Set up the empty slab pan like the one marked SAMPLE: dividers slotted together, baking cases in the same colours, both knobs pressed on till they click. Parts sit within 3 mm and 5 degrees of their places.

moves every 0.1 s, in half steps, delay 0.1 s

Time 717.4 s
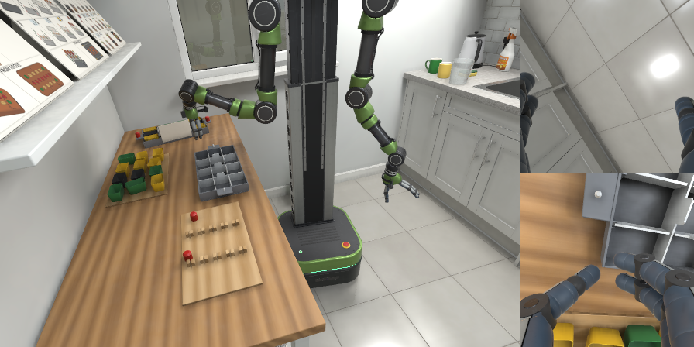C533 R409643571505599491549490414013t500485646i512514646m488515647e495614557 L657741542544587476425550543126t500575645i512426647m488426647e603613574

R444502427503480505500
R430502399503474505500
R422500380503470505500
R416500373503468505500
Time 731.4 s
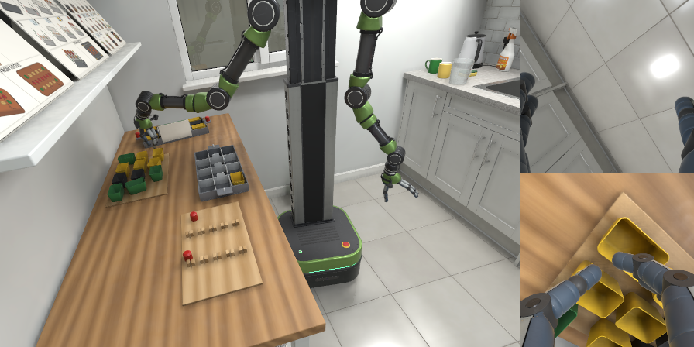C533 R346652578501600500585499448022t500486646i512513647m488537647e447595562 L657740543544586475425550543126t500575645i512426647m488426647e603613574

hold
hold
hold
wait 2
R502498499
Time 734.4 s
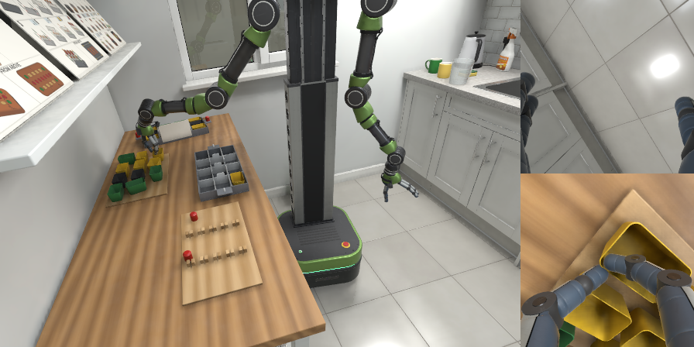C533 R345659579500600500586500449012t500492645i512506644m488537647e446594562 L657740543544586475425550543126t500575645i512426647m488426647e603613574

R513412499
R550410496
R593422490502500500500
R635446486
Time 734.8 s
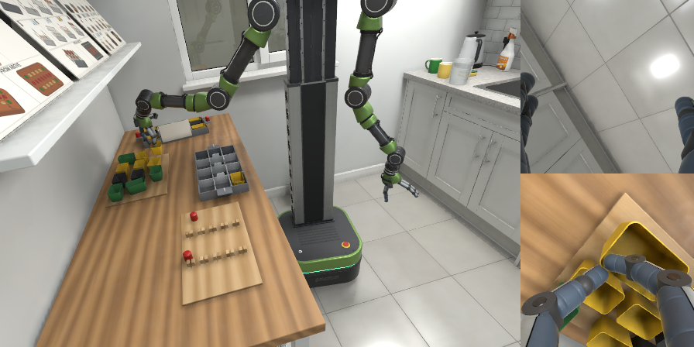C533 R347647579499600500586501449011t500493645i512506644m488537647e449596562 L657740543544586475425550543126t500575645i512426647m488426647e603613574

R657464482504498499500
R667480483
R667488483502498499500
R667494483502498499500
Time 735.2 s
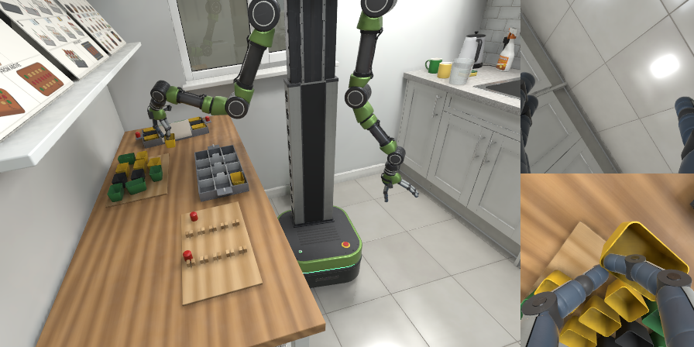C533 R370640576499600502586502449011t500493645i512506644m488537647e469608560 L657740543544586475425550543126t500575645i512426647m488426647e603613574

R667496483
R669496483504498499500
R669496483
R664500484
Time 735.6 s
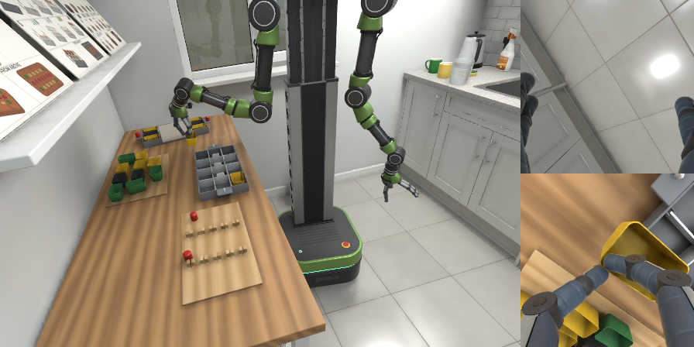C533 R401639573498600504587504450011t500493645i512506644m488537647e501614557 L657740543544586475425550543126t500575645i512426647m488426647e603613574

R660504485502500499500
R647514486502500499500
R633522487
R599532491502500499500
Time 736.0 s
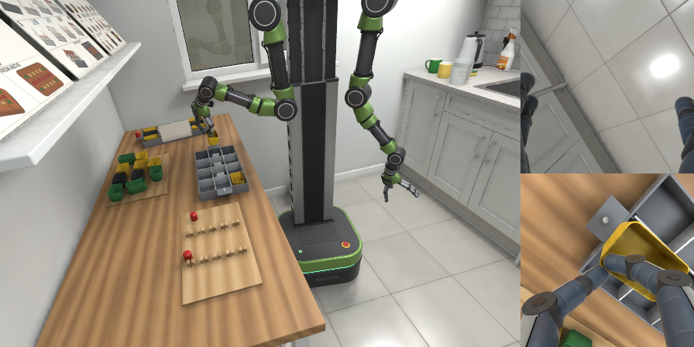C533 R426640570498600506587505451011t500493645i512506644m488537647e528611557 L657740543544587475425550543126t500575645i512426647m488426647e603613574

R565536493
R532528497
R513516499
hold
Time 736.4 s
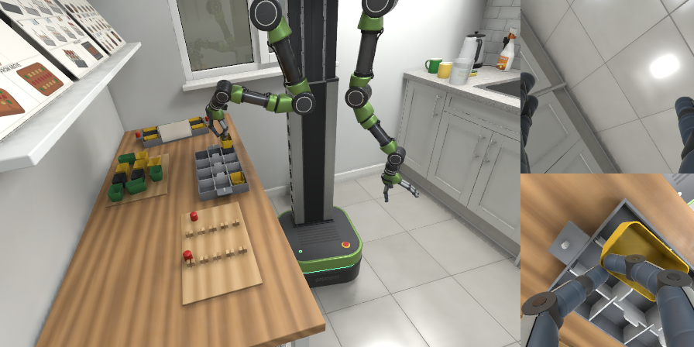C533 R437645569498600506587505451011t500493645i512506644m488537647e537608557 L657741543544587475425550543126t500575645i512426647m488426647e603613574

hold
hold
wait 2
R500500502
hold
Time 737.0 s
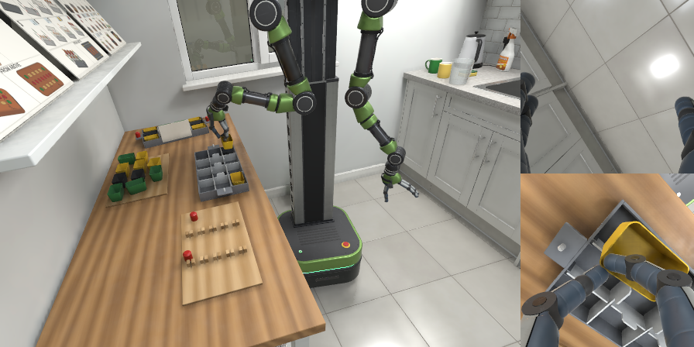C533 R437645569498600506587505451011t500493645i512506644m488537647e538608557 L657740543544587475425550543126t500575645i512426647m488426647e603613574

hold
R496518501501498494500
R496538501502496490500
R496560501502496490500
R496570501
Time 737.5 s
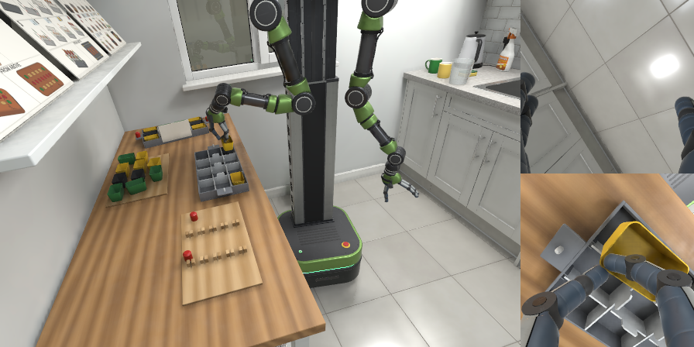C533 R437649569502600507588502452011t500493645i512506644m488537647e537608557 L657740543544587475425550543126t500575645i512426647m488426647e603613574

R500566502
R500552500
R502530500
hold
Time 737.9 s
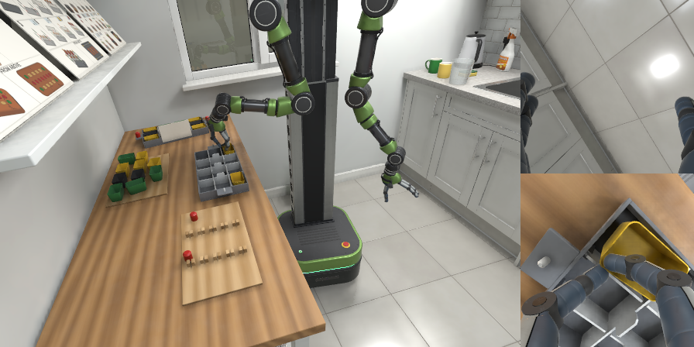C533 R437659569503600508588501452011t500493645i512506644m488537647e536608558 L657740543544587475425550543126t500575645i512426647m488426647e603613574

hold
hold
hold
Rt500498500i500502500
hold
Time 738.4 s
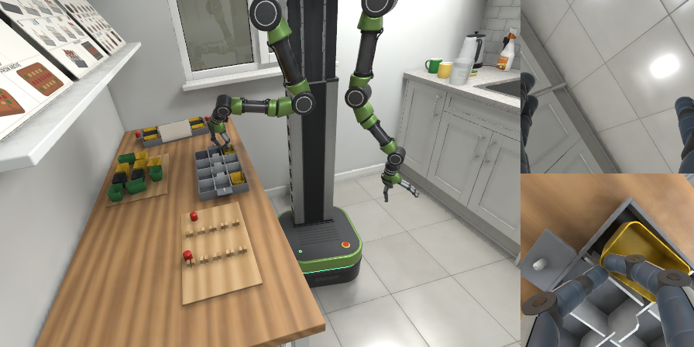C533 R437660569503600508588501452011t500493645i512506644m488537647e537608558 L657740543544587475425550543126t500575645i512426647m488426647e603613574

hold
Rt500498499i500502500
Rt500497500i500503501
Rt500496501i500504502
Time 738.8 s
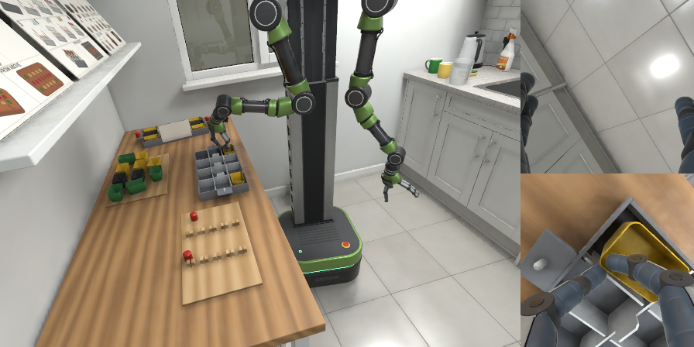C533 R437660569503600508588501452015t500490644i512508644m488537647e537608558 L657740543544587475425550543126t500575645i512426647m488426647e603613574

Ri500504501
Rt500498501i500503501
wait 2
R500490502
R500480502
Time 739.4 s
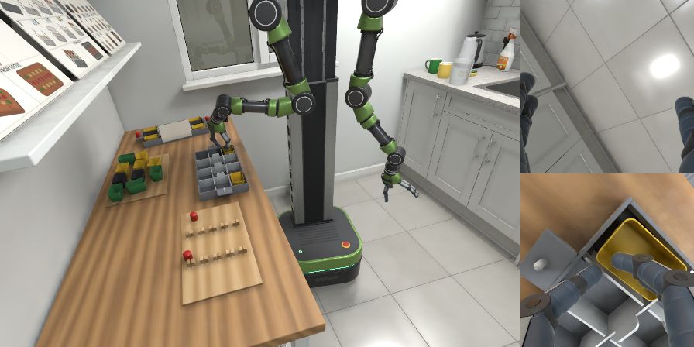C533 R437660569503600508588501452021t500486646i512512646m488537647e537608558 L657740543544587475425550543126t500575645i512426647m488426647e603613574

R500472502
R500472500
R500480500
R500490500
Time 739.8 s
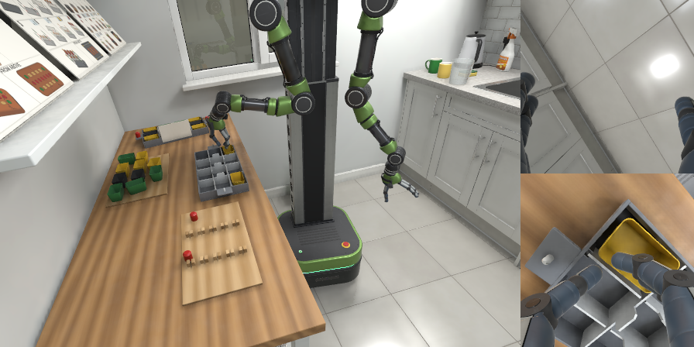C533 R437656569503600508588501452021t500486646i512512646m488537647e537608557 L657740543544587475425550543126t500575645i512426647m488426647e603613574

hold
hold
hold
R502500499500510502500t500489500i500511501m500486500
R507502498498522501500
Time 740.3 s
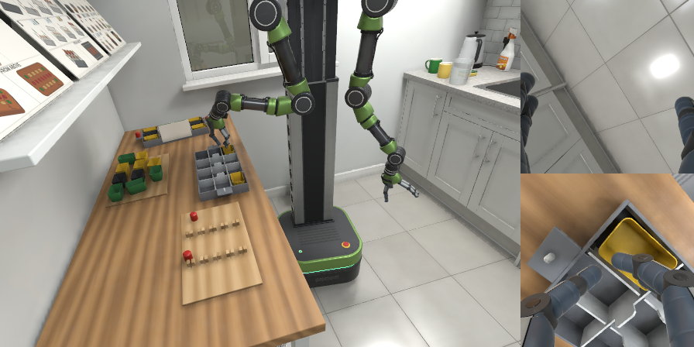C533 R437655569503600508588501452021t500486646i512513646m488537647e536608558 L657740543544587475425550543126t500575645i512426647m488426647e603613574

R513502497497536503500i500509500
R515504496497544503500
R517504496497550505500
R517504496497552505500
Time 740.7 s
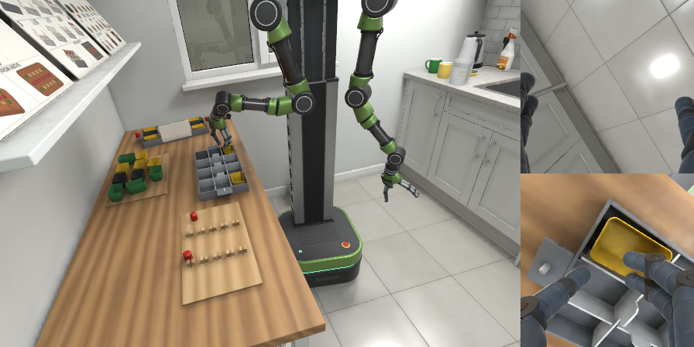C533 R439656568502600506577502436030t500476646i512523647m488524647e537608559 L657740543544587475425550543126t500575645i512426647m488426647e603613574

R517504496497552503500
R517502496495552503500
R518502494495552503500
R518504494495550503500
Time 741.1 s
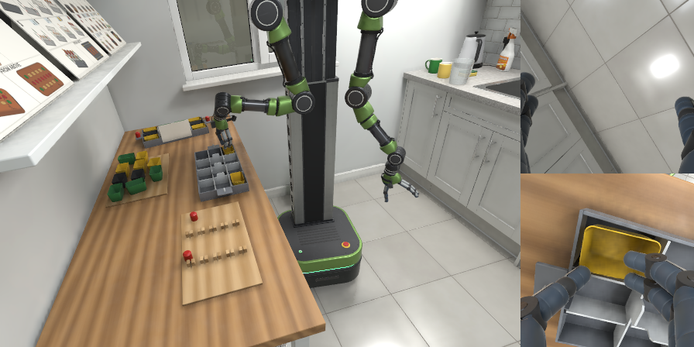C533 R442656568501600503554502416031t500476646i512524647m488523647e536608561 L657740543544587475425550543126t500575645i512426647m488426647e603613574

R517504496496546501500
R513504497498538501500
R509506498498524500500
R504508499
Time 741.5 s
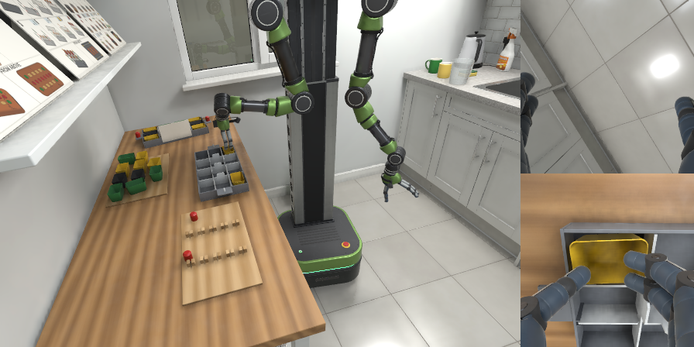C533 R444657567500600500531500405031t500476646i512524647m488523647e535609561 L657740543544587475425550543126t500575645i512426647m488426647e603613574

hold
hold
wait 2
R501508502
R501514502
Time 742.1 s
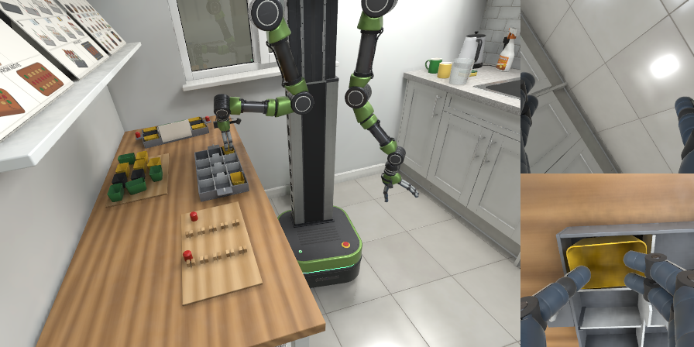C533 R445658567500600500529500404031t500476646i512524647m488523647e535609561 L657740543544587475425550543126t500575645i512426647m488426647e603613574

R502518500
R500516500
hold
R500506502
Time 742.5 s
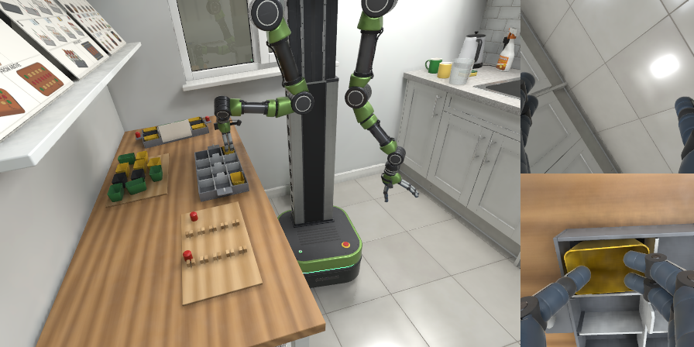C533 R445660567500600500529500404031t500476646i512524647m488523647e535609561 L657740543544587475425550543126t500575645i512426647m488426647e603613574

hold
hold
R500500500500502500500
hold
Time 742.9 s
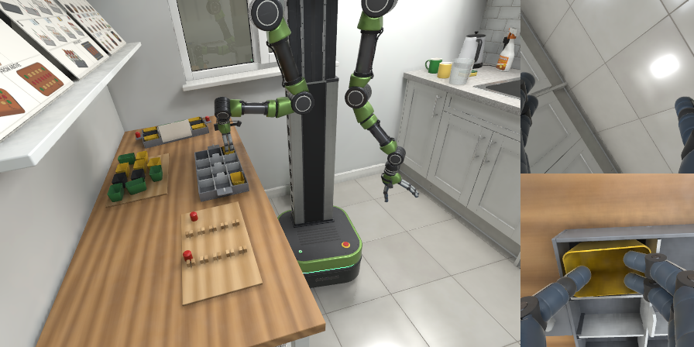C533 R445661567500600500529500404030t500476645i512524647m488523647e535609561 L657740543544587475425550543126t500575645i512426647m488426647e603613574

hold
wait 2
R500500500500502500500
R498500500500504500500
R499500498
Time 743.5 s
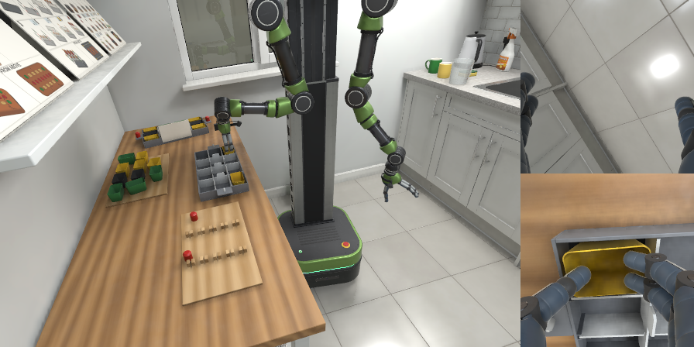C533 R445661567500600500527500404030t500476645i512524646m488523647e535609561 L657740543544587475425550543126t500575645i512426647m488426647e603613574

R499502498500504500500
R499502498500504500500
R498502500500506500500
Rm500501500
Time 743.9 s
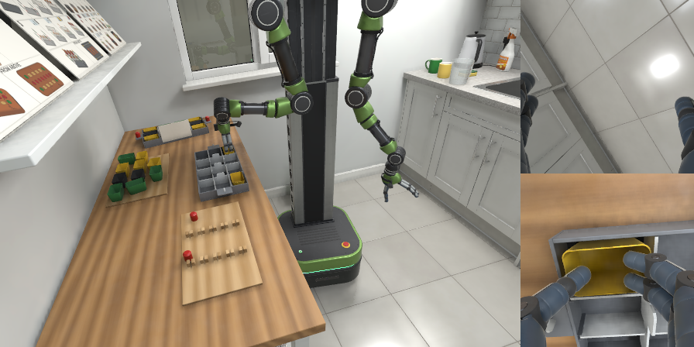C533 R445661566500600500525500403030t500476645i512523646m488523647e534609562 L657740543544587475425550543126t500575645i512426647m488426647e603613574

R498502500500506500500
R499502498
Rt500499500
hold
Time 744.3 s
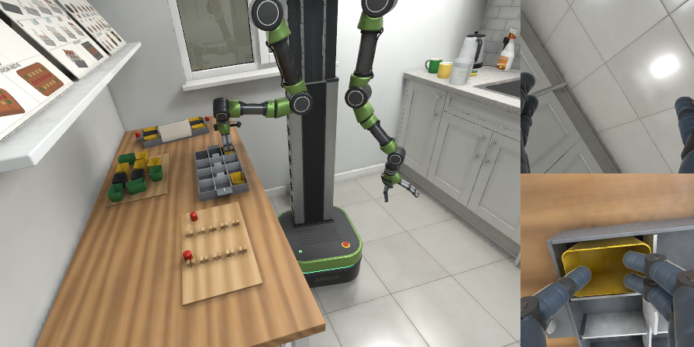C533 R445661566500600500522500403030t500476645i512523646m488523647e534609562 L657740543544587475425550543126t500575645i512426647m488426647e603613574

hold
R500490500i500501501m500502500
R500478500
R500468500m500501500
R500466502
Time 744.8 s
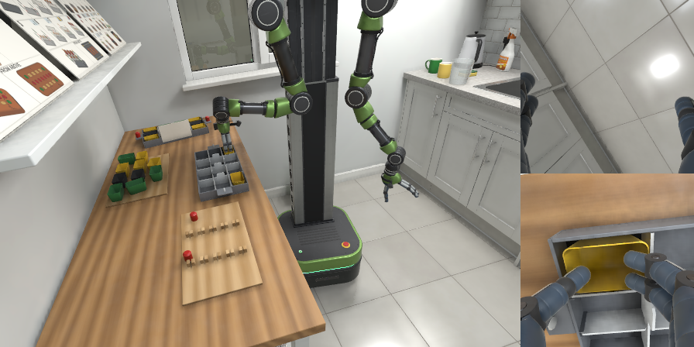C533 R445659566500600500522500402032t500475645i512524647m488524647e533609562 L657740543544587475425550543126t500575645i512426647m488426647e603613574

R500476502m500499500
hold
hold
hold
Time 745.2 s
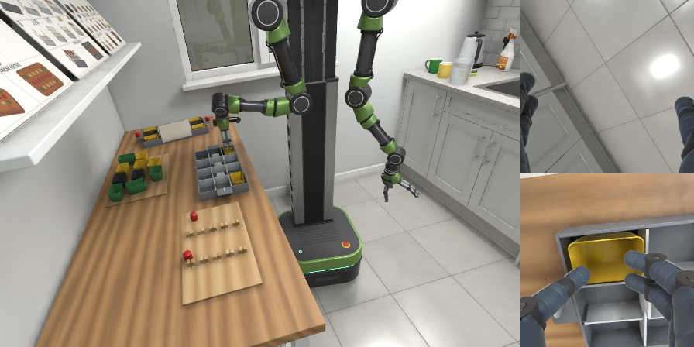C533 R445655566500600500522500402031t500475645i512524647m488524647e533609562 L657740543544587475425550543126t500575645i512426647m488426647e603613574

R502512500
R504524501
R504530499
R502526500
R502518500
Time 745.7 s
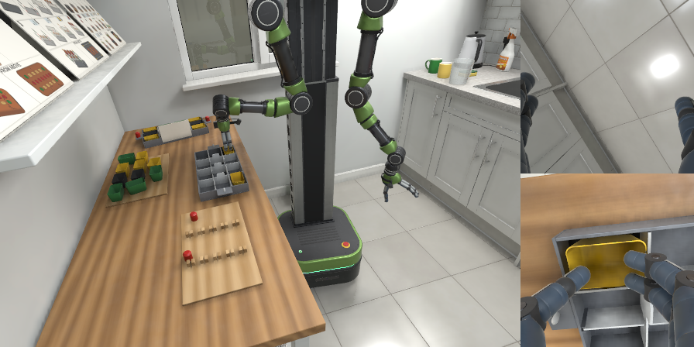C533 R445658566500600500522500402031t500475645i512524647m488523647e534609562 L657740543544587475425550543126t500575645i512426647m488426647e603613574

hold
hold
R500500500i500500499
Ri500500499
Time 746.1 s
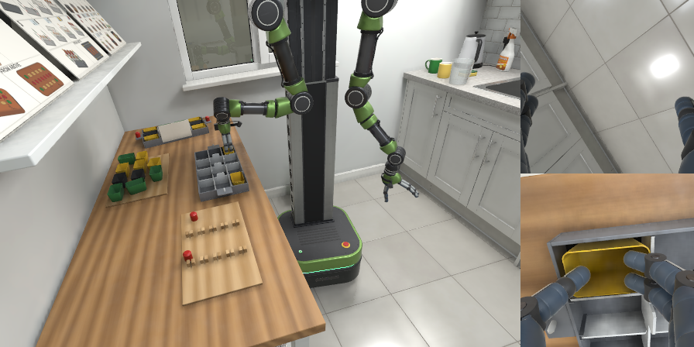C533 R445661566500600500522500402031t500475645i512524647m488523647e534609562 L657740543544587475425550543126t500575645i512426647m488426647e603613574

hold
hold
R498500501500498500500
R495500503500496500500
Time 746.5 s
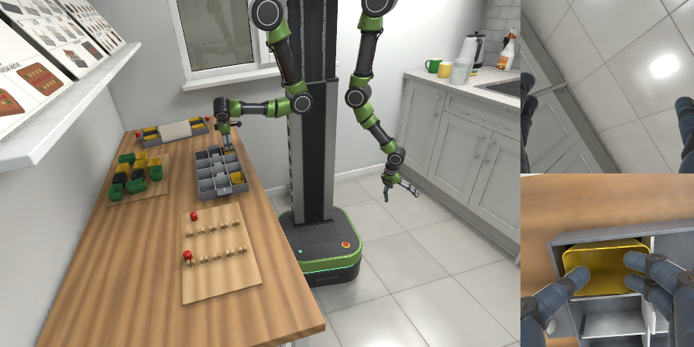C533 R445661566500600500522500402031t500475645i512524646m488523647e534609562 L657740543544587475425550543126t500575645i512426647m488426647e603613574

R495502503
R495502503500496500500
hold
hold
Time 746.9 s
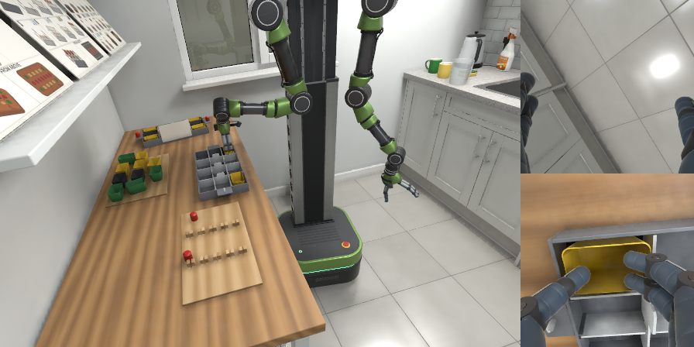C533 R445661566500600500524500403031t500475645i512524646m488523647e534609562 L657740543544587475425550543126t500575645i512426647m488426647e603613574

hold
R500490500
R500478500
R500468500
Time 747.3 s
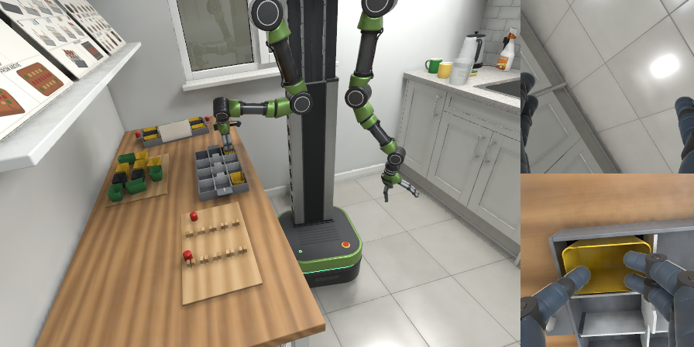C533 R444660566500600500525500403031t500475645i512524646m488523647e534609562 L657740543544587475425550543126t500575645i512426647m488426647e603613574

R500468500
R500476500
hold
hold
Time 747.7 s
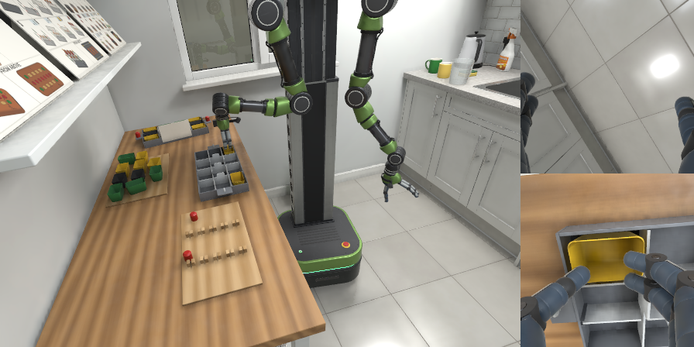C533 R444655566500600500525500403031t500475645i512524646m488523647e533609562 L657740543544587475425550543126t500575645i512426647m488426647e603613574

hold
hold
R503514503500502500500
R505526503500504500500
R508534502
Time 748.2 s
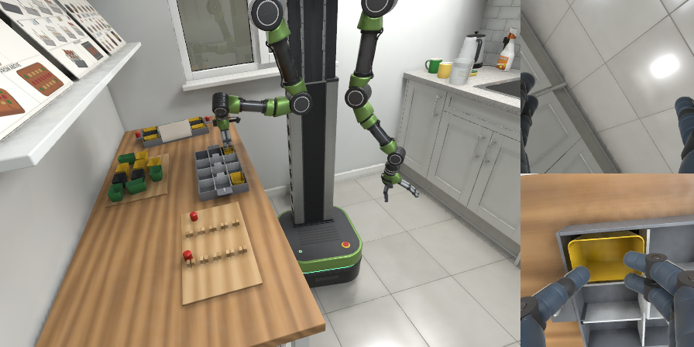C533 R445656566500600500524500403031t500475645i512524646m488523647e533609562 L657740543544587475425550543126t500575645i512426647m488426647e603613574

R504530501
hold
hold
hold
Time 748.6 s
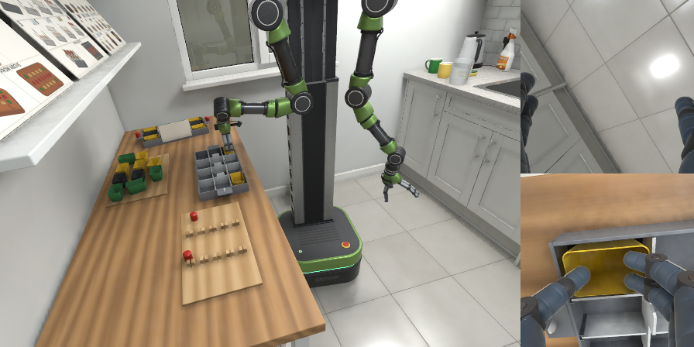C533 R445661566500600500523500403031t500475645i512524646m488523647e534609562 L657740543544587475425550543126t500575645i512426647m488426647e603613574

hold
R496502501
R494502501500498500500
R494502501
hold
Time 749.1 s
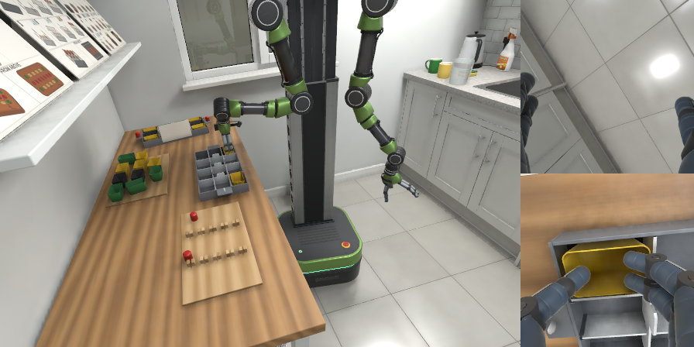C533 R445661566500600500523500403031t500475645i512523646m488523647e534609562 L657740543544587475425550543126t500575645i512426647m488426647e603613574

Ri500500501
hold
Rm500501500
hold
R498496500i500501500
R500484500
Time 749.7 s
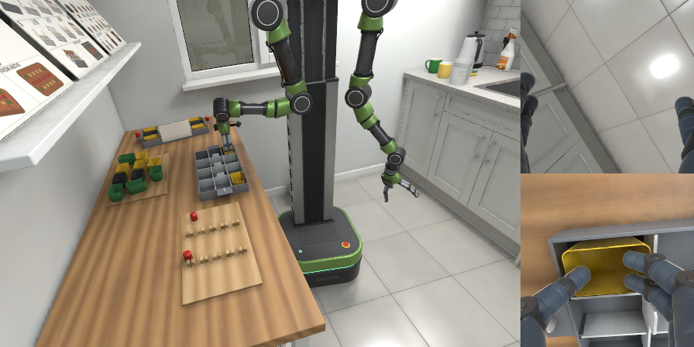C533 R445661566500600500524500403030t500475645i512523647m488523647e534609562 L657740543544587475425550543126t500575645i512426647m488426647e603613574

R500474500
R500468502
R500472502
R500482502
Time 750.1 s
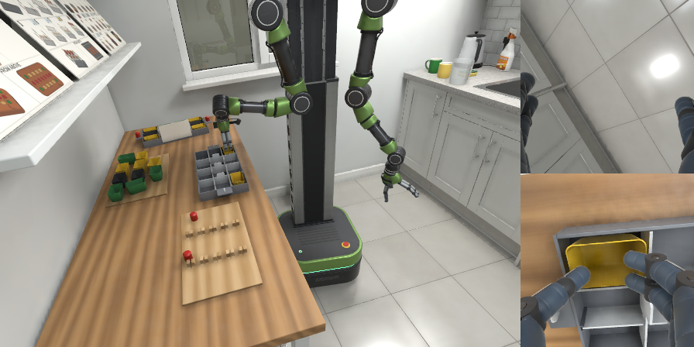C533 R444657566500600500524500403031t500475645i512524647m488524647e534609562 L657740543544587475425550543126t500575645i512426647m488426647e603613574

hold
hold
hold
R490484498500498500500
R473470491500494500500
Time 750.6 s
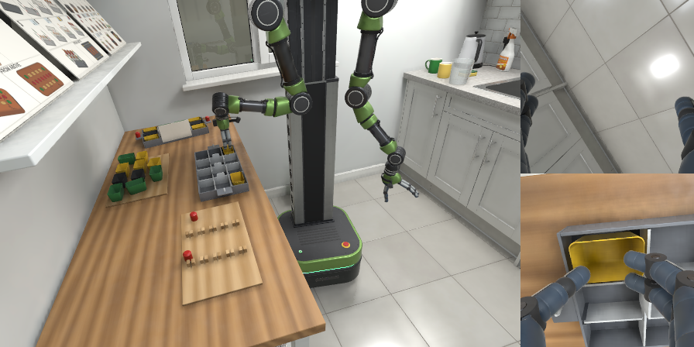C533 R444655566500600500524500403031t500475645i512524647m488524647e533609562 L657740543544587475425550543126t500575645i512426647m488426647e603613574

R437460479500486500500
R404462464500478500500
R369468454500472500500
R350478447498468500500
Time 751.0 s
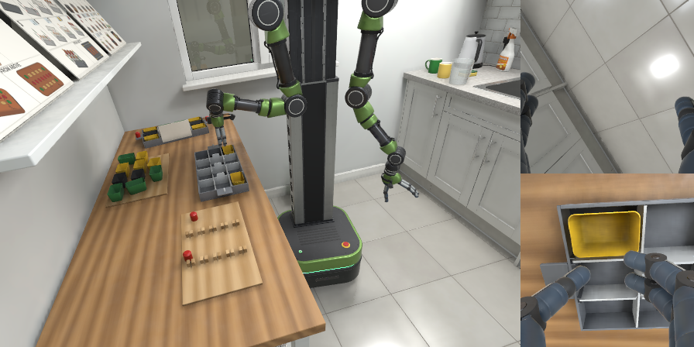C533 R437650563500600500530500405031t500475645i512524647m488524647e525612561 L657740543544587475425550543126t500575645i512426647m488426647e603613574

R339484442498466500500
R338490440498466500500
R338492440500466502500
R339492442500466502500
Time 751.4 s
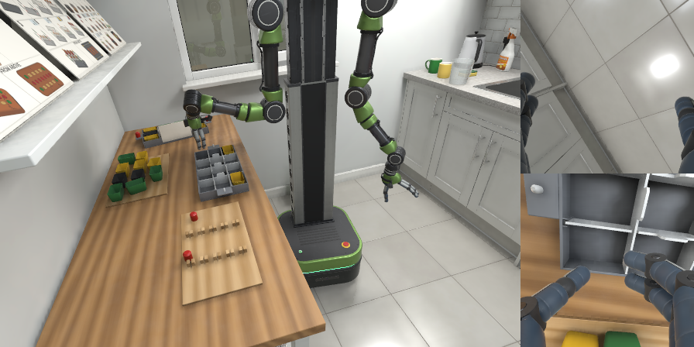C533 R408647553501600500549499413031t500475645i512524647m488524647e494614555 L657740543544586475425550543126t500575645i512426647m488426647e603613574

R339494442500466502500
R339494442500466502500
R339494442500466502500
R339494442499466504500
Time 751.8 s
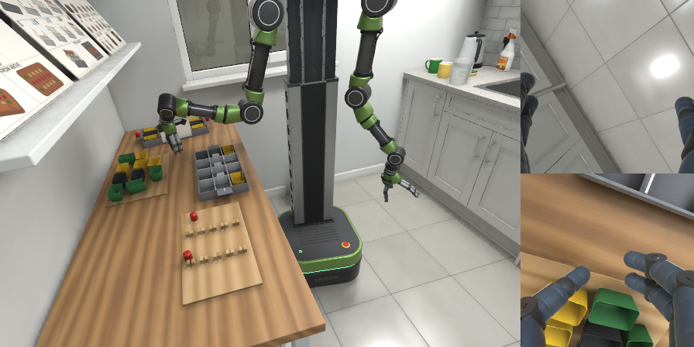C533 R384646544501600500563499423031t500475645i512524647m488524647e476610551 L657740543544586475425550543126t500575645i512426647m488426647e603613574

R341496443497466503500
R347502444497466503500
R356510449498468501500
R371520454499472504500
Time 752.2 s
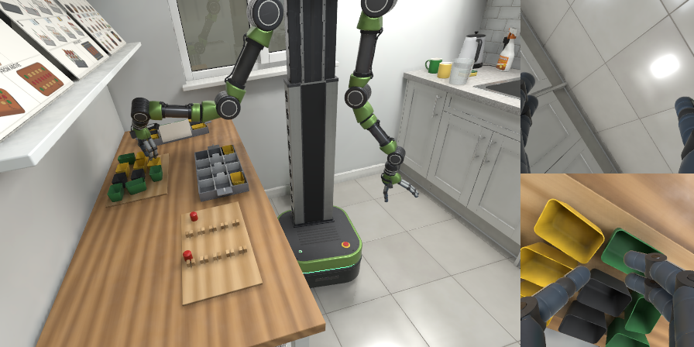C533 R357646535501600500577499436031t500475645i512524647m488524647e454599545 L657740543544586475425550543126t500575645i512426647m488426647e603613574

R404530464499478504500
R438536477499486504500
R470528489
hold
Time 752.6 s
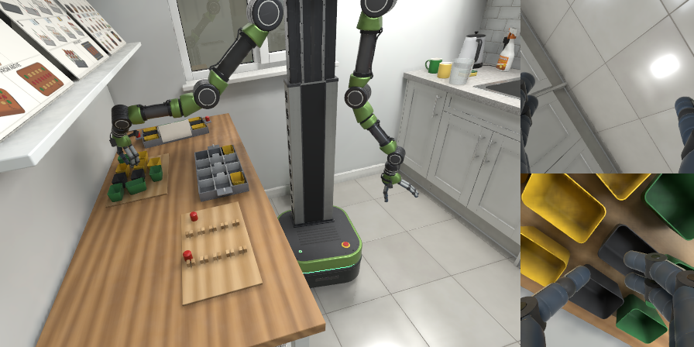C533 R339650528501600500585499448031t500475645i512524647m488524647e437584540 L657740543544586475425550543126t500575645i512426647m488426647e603613574

hold
hold
hold
hold
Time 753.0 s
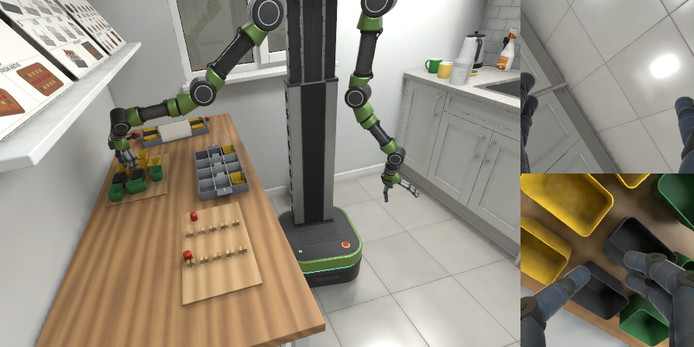C533 R337652527500600500586500449031t500475645i512524647m488524647e435582540 L657740543544586475425550543126t500575645i512426647m488426647e603613574

hold
hold
R506496501
hold
hold
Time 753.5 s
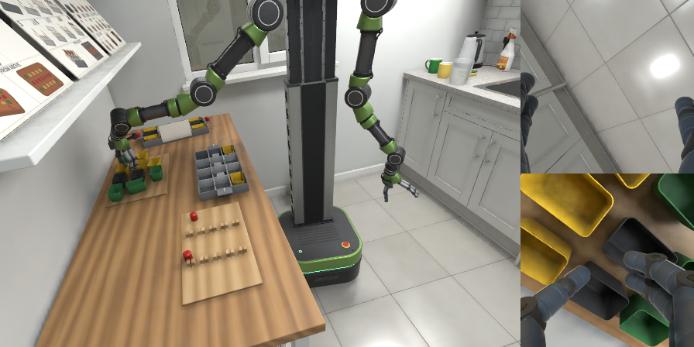C533 R337652527500600500586500448031t500475645i512524647m488524647e435582540 L657740543544586475425550543126t500575645i512426647m488426647e603613574

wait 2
Rt500508500i500491500m500511500
Rt500511500i500489500m500513500
Rm500512500
Rm500506500
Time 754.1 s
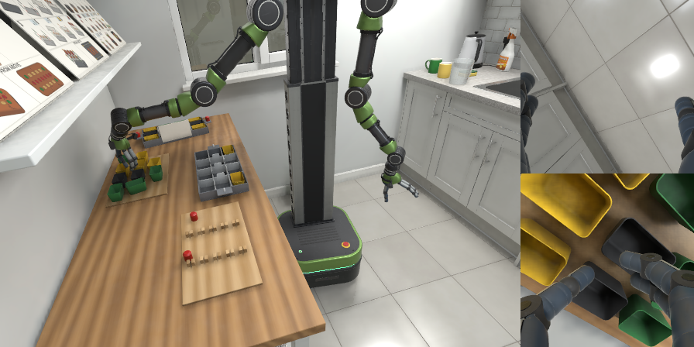C533 R338652527500600500586500448026t500481646i512518647m488532647e436583540 L657740543544586475425550543126t500575645i512426647m488426647e603613574

hold
hold
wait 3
R501514502
R501530502
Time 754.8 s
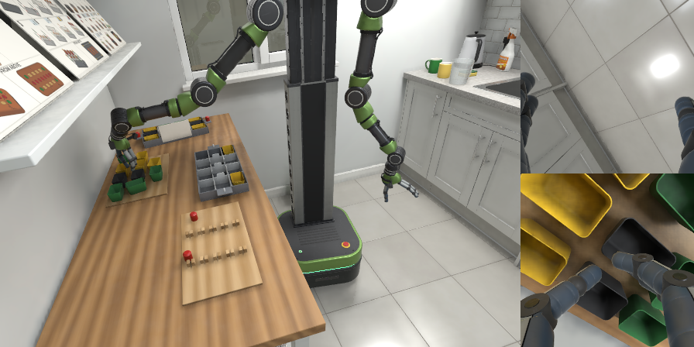C533 R338653527500600500586500448022t500486645i512513647m488537647e436582540 L657740543544586475425550543126t500575645i512426647m488426647e603613574

R501542502
R501542502
R501530502
hold
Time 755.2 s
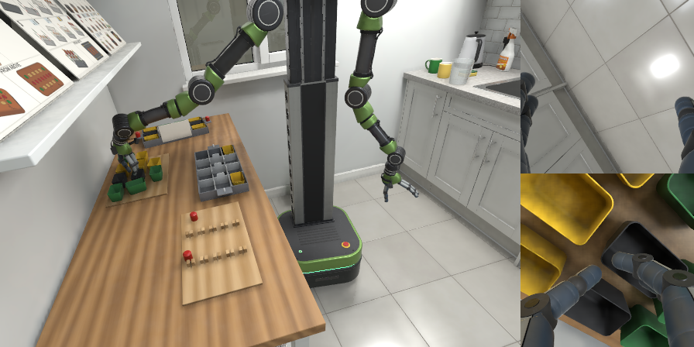C533 R338659527500600500586500448022t500486645i512513647m488537647e434580539 L657740543544586475425550543126t500575645i512426647m488426647e603613574

hold
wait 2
Rt500502501i500496499
hold
Rt500503500i500496499
